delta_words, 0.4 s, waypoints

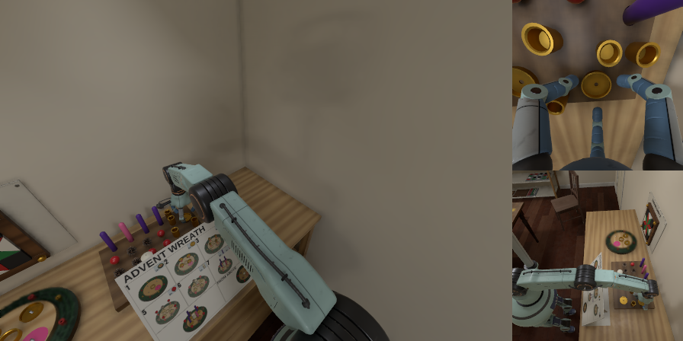R -342 719 618, -8 100 3, -20 -5 98, 65, tips 0 -40 147, 35 20 147, -36 20 147. Base. Camera 782, 0 60 80, 100 0 0

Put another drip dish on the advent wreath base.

R down 19 away 1 tipaway 0 open 1t500499500i500500500m500500500 B500500500
